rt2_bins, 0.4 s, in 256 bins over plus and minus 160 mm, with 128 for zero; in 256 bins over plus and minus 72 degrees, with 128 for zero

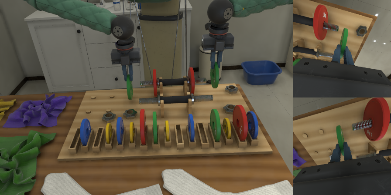R 634 65 128, 0 0 -100, -28 96 0, 11. L 539 403 165, 0 0 -100, -28 96 0, 11. Camera 1484 444 613, -79 -29 -54, -30 95 -7

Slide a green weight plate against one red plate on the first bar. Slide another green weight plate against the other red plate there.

0 99 137 123 128 128 128 255 104 116 97 128 128 128 254
